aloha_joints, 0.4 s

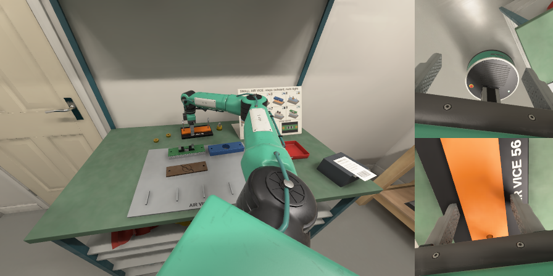R joints 98 71 -104 68 -85 84 -48, 587 -665 30, 0 0 -100, -70 71 0, 70. L joints 127 27 -113 69 122 -98 37, 670 209 326, 0 0 -100, 0 -100 0, 110. Torso joints 562. Base. Head -58 36. Camera 102 -76 509, 43 -69 -59, -85 -53 0
[2.220, 0.477, -1.978, 1.207, 2.127, -1.705, 0.650, 1.00, 1.703, 1.242, -1.821, 1.195, -1.487, 1.468, -0.834, 0.64, 0.562, 0.000, 0.000, 0.000, -1.013, 0.623]

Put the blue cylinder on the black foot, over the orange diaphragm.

[2.221, 0.478, -1.978, 1.209, 2.127, -1.705, 0.651, 1.00, 1.798, 1.298, -1.773, 1.279, -1.520, 1.601, -0.803, 0.64, 0.562, 0.000, 0.000, 0.000, -1.013, 0.623]
